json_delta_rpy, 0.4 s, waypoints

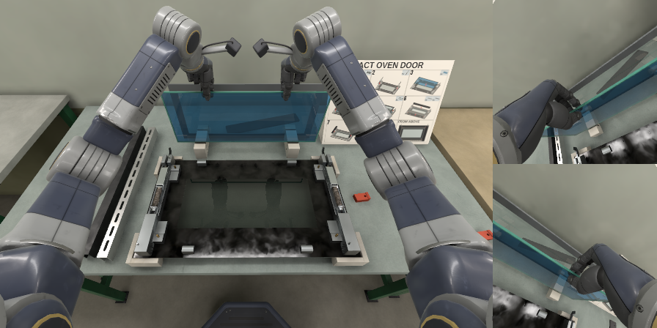R 673 -115 1078, 0 0 -100, 100 1 0, 0, tips 15 38 124, 20 51 125, 6 51 125, -10 42 57, -22 41 52. L 672 111 1079, 0 -1 -100, -100 -1 0, 0, tips 14 -39 124, 23 -52 125, 1 -52 124, -10 -42 56, -22 -41 51. Base. Head 0 51. Camera 113 0 1455, 62 0 -78, 0 -100 0

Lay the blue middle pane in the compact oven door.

{"right": {"position": {"x": -62.8, "y": -1.3, "z": 36.9}, "rotation": {"roll": -0.1, "pitch": 0.1, "yaw": -0.1}, "thumb": {"thumb_x": 4.3, "thumb_y": 31.3, "thumb_z": -16.3}, "index": {"index_x": -1.3, "index_y": -16.0, "index_z": -7.2}, "middle": {"middle_x": -1.3, "middle_y": -14.9, "middle_z": -8.3}, "ring": {"ring_x": -0.5, "ring_y": 0.5, "ring_z": -0.4}, "little": {"little_x": -0.1, "little_y": 1.2, "little_z": -1.1}}, "left": {"position": {"x": -63.1, "y": 0.5, "z": 37.6}, "rotation": {"roll": 0.1, "pitch": 0.0, "yaw": 0.1}, "thumb": {"thumb_x": 5.5, "thumb_y": -33.0, "thumb_z": -16.9}, "index": {"index_x": -3.6, "index_y": 17.6, "index_z": -8.8}, "middle": {"middle_x": 3.8, "middle_y": 13.0, "middle_z": -7.9}, "ring": {"ring_x": -1.0, "ring_y": -1.8, "ring_z": -0.7}, "little": {"little_x": 0.4, "little_y": 0.2, "little_z": 0.2}}}
